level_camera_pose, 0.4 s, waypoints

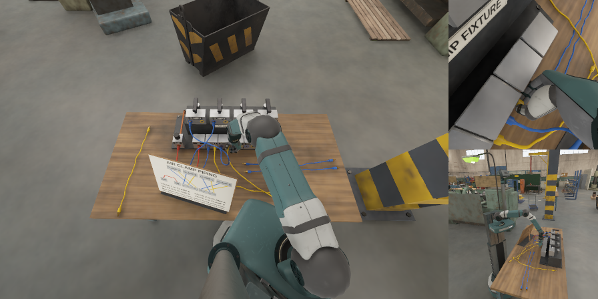R 24 929 479, -58 81 4, 80 58 -17, 8, tips 12 37 123, 20 61 125, 4 60 125. Base. Head 34 63. Camera 1812, 0 89 45, 100 0 0
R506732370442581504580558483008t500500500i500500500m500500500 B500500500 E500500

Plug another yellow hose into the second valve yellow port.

R506732369442581504580558483000t506518493i500484494m500493497
